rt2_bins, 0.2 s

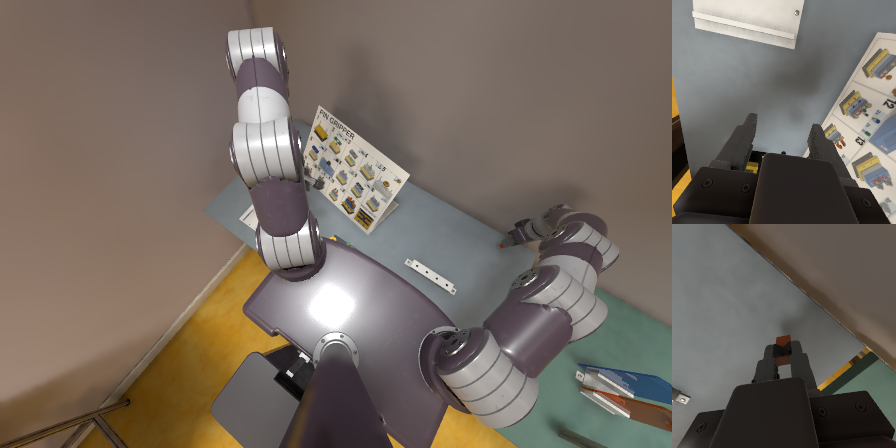R 576 -325 71, 1 0 -100, 75 -66 1, 19. L 265 386 149, 1 0 -100, 100 0 1, 66. Base. Camera -9 33 913, 31 22 -92, 57 -82 0

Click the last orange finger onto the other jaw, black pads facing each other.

0 127 128 152 128 128 128 255 128 128 128 128 128 128 77 128 128 128
